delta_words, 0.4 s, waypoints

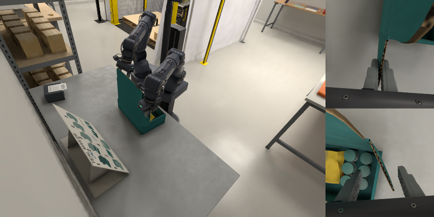R -195 667 933, -20 94 -28, -81 0 59, 59. L -15 667 639, -9 99 10, 74 0 67, 4. Base. Camera 885, 7 69 72, 99 -10 0

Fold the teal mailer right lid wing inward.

R right 3 up 9 away 3 tipaway 0 L right 4 away 3 tipaway 1 ccw 6 tipleft 1 open 3 B500500500
